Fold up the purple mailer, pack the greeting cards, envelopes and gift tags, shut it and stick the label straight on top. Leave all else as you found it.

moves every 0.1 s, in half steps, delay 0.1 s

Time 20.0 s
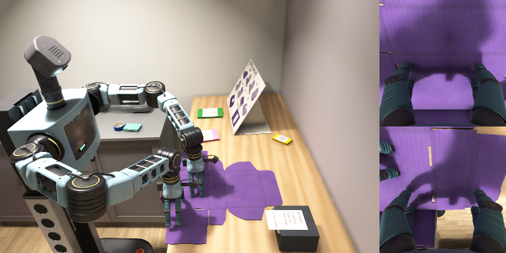C530 R469694436500600495495495400112t518434631i519566631m481566631r481433631e427619379 L490697473502600500493500400112t519566631i519434631m481434630r481566631e450624536

R526444472496500494500r500501500 Li500503501
R534418457495500492500e481458480 Lm500501501r500499500
R538408445493500489500
R547420436493500489500
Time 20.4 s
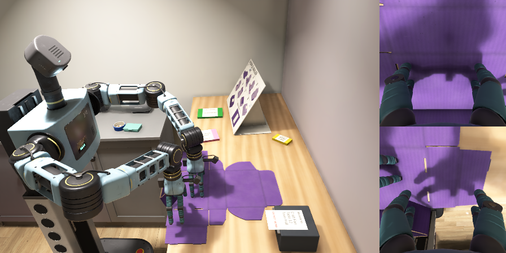C530 R473685431503600493495493400112t518434631i519566631m481566631r481434631e425615377 L490697473502600500493500400112t519566631i519434631m481433631r481566631e450624536

R558446428493500489500 Lt499497501i500503501r500499501
R572482421493502489500 Lm500502501
R581510416493502489500
R587528413493502489500
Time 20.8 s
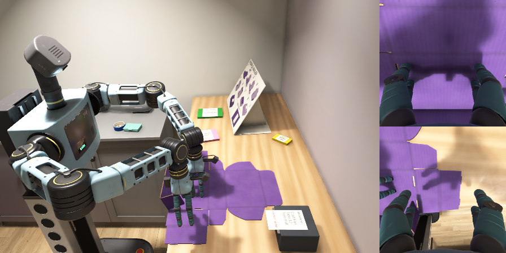C530 R483677419509599490494490401112t518434631i519566631m481566631r481434631e422611374 L490697473502600500493500400112t518566631i519434631m481433631r481566631e450624536

R589536411493500487500 Lt500497501
R589538411491500487500
R585538416491500487500
R571540435493500489500
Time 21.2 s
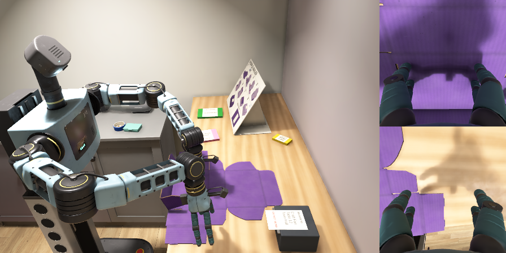C530 R498682404515598486493487401112t518434631i519566631m481566631r481434631e423614375 L490697473502600500493500400112t518566631i519434631m481433631r481566631e450624536

R555546460495500490500 Lt500497501
R535556495
R519560520 Li500504500m500503501
R508552529498500498500
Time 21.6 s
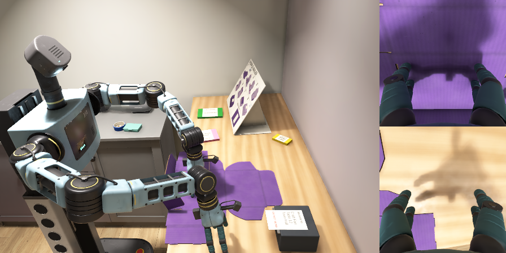C530 R506689397519597484492485401112t518434631i519566631m481566631r481434631e426619378 L490697473502600500493500400112t518566631i519434631m481433631r481566631e450624536

R504536528 Li500504501
R502520526
R502510524 Lm500503502
R502510526 Lt500497502
